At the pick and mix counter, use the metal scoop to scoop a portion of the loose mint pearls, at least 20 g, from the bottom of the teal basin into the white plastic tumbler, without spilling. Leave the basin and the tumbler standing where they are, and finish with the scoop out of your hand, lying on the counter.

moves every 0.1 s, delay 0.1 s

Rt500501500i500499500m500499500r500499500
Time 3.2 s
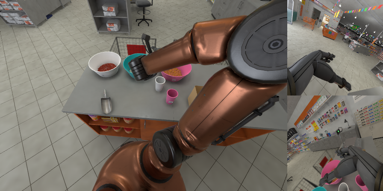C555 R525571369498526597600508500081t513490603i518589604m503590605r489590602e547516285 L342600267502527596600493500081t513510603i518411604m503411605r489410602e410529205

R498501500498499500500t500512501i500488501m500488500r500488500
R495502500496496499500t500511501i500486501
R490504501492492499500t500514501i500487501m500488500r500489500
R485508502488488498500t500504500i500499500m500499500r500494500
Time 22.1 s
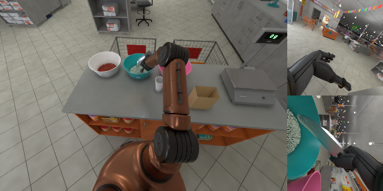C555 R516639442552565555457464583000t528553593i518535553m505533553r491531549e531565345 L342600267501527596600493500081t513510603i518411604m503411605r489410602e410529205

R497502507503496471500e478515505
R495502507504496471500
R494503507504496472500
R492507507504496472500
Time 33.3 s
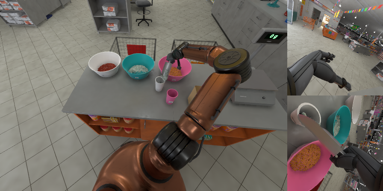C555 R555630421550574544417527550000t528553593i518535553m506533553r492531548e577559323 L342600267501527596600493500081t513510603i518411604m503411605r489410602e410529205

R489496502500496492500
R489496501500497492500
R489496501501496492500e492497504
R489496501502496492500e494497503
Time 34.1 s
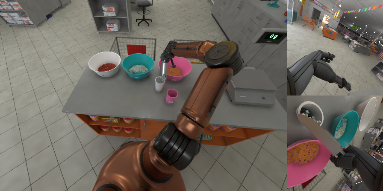C555 R546627423561559553420545540000t528553593i518535553m506533553r492531548e568556327 L342600267501527596600493500081t513510603i518411604m503411605r489410602e410529205

R488498499502496493500
R489498499501495493500
R489498498501495493500
R489499498502495493500
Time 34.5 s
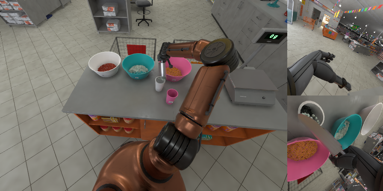C555 R541626423563551559423553536000t528553593i518535553m506533553r492531548e565554329 L342600267501527596600493500081t513510603i518411604m503411605r489410602e410529205

R488498498503495493500
R489499497503496493500
R489499496503496493500
R489499495503495493500
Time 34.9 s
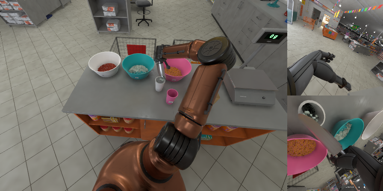C555 R536626422564541565427560533000t528553593i518535553m506533553r492531548e563553330 L342600267501527596600493500081t513510603i518411604m503411605r489410602e410529205

R488498496503495493500
R489499496503495493500
R489499495503495494500
R490499495503496494500
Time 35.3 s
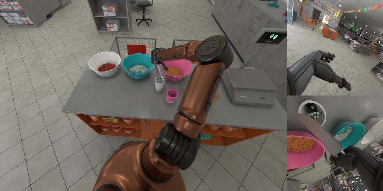C555 R531625420562531572431566531000t528553593i518535553m506533552r492531548e561553331 L342600267501527596600493500081t513510603i518411604m503411605r489410602e410529205

R492498496502496495500
R494499497501497497500
R497499498501498498500
R499500499
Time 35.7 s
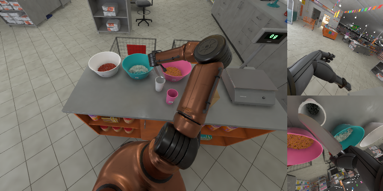C555 R528625419560525576434569530000t528553593i518535553m506533552r492531548e559553331 L342600267501527596600493500081t513510603i518411604m503411605r489410602e410529205

hold
hold
hold
R504495501499502502500
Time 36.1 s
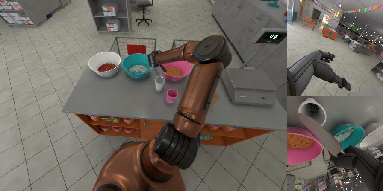C555 R527625419560524576434569530000t528553593i518535553m506533552r492531548e559553331 L342600267501527596600493500081t513510603i518411604m503411605r489410602e410529205

R508490503497504505500
R513484504495507509500
R514483503493509514500e505490490
R505493498492509519500
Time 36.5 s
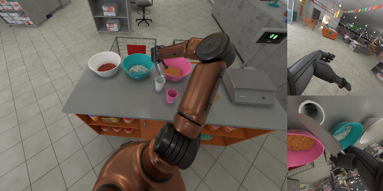C555 R532620420563534570430564531000t528553593i518535553m506533552r492531548e560550329 L342600267501527596600493500081t513510603i518411604m503411605r489410602e410529205

R493509491491508522500
R480525484491507522500
R472535480492505521500
R469539478492504521500e510521508
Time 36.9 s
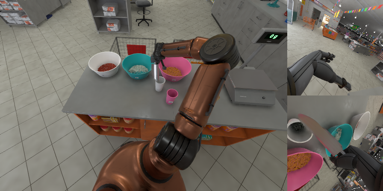C555 R526627415555562557416544533000t528553593i518535553m506533552r492531548e562550328 L342600267501527596600493500081t513510603i518411604m503411605r489410602e410529205

R469540478492504521500e512526509
R469540478493504520500e512530509
R469540477493504520500e513536509
R469540477493504520500
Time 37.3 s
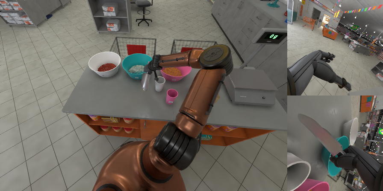C555 R512646405536582545409521535000t528553593i518535553m506533552r492531548e567561332 L342600267501527596600493500081t513510603i518411604m503411605r489410602e410529205

R470541478492504520500
R472543480492504521500
R474543481493504520500
R480539484494503518500
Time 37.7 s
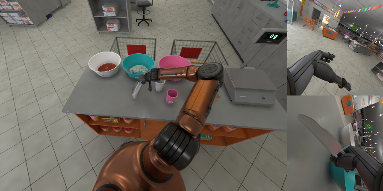C555 R498664395511594533408497540000t528553593i518535553m506533552r492531548e573582334 L342600267502527596600493500081t513510603i518411604m503411605r489410602e410529205

R486533488494503516500
R491528492495503513500
R494523495496502511500
R497518497497501508500
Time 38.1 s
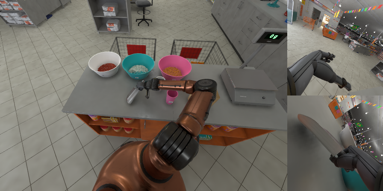C555 R492678390491596525413480545000t528553593i518535553m506533552r492531548e577604332 L342600267501527596600493500081t513510603i518411604m503411605r489410602e410529205

R499512498498501506500
R500506499
R500501499
hold
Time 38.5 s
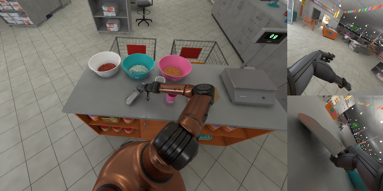C555 R491683390485596523415475547000t528553593i518535553m506533552r492531548e577610330 L342600267501527596600493500081t513510603i518411604m503411605r489410602e410529205

hold
Rt499504497i499500500m499501501r500501501
Rt500501499i499500500m500500501r500500501
R500500500t500499500i500501500m500501500
Rt500497502i501501501m500502501r500502500
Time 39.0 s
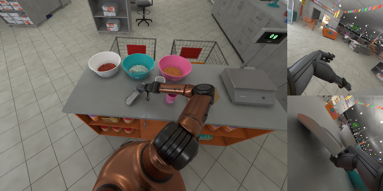C555 R491683389485596523415475547000t528553592i517535554m505533554r492531550e577610330 L342600267501527596600493500081t513510603i518411604m503411605r489410602e410529205

Rt500495502i501502502m500503501r499502500
Rt498476509i500503528m499507529r499508531
Rt493472510i500528548m498526547r497529548
Rt490471509i500540544m498542547r498545546
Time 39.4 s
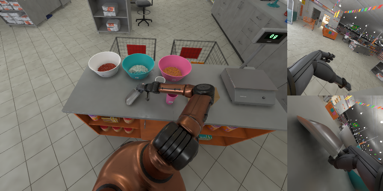C555 R491683389485596523415475547000t527541598i518534569m506533568r491530565e577610330 L342600267501527596600493500081t513510603i518411604m503411605r489410602e410529205

Rt492479504i500545524m499529525r499534525
Rt492487501i500518505m500512505r500523507
Rt495490500i500497501m500499500r500503501
Rt492491500i500490500m500500501r500498500
